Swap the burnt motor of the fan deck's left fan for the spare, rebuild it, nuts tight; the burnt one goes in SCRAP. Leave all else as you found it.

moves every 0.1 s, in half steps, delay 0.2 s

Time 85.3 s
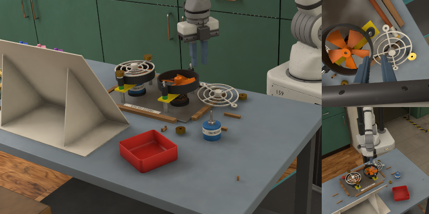C526 R519642611500600500593500538020e591536646

R545522489509502506500
R554536486509502504500
R547548487509502504500
R536554493509500504500
R518548500510500502500
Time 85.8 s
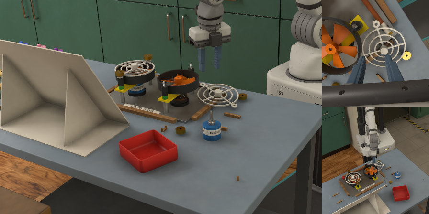C526 R528647609497600506593500537036e595535645

R507534504508502502500
R502518502
R502504500502500500500
R500500500
hold
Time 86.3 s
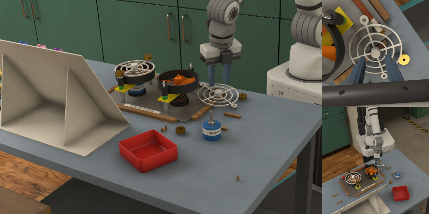C526 R533657609495599514593500536036e591536641

R500504502
R499518504500496500500
R497536505500494500500
R497540505500496500500
R497532505500496502500
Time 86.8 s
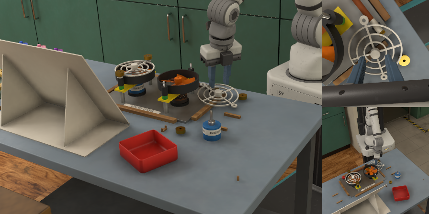C526 R533660609494599514592500538036e589537639

R499518504
hold
hold
R500498500500500500464
hold
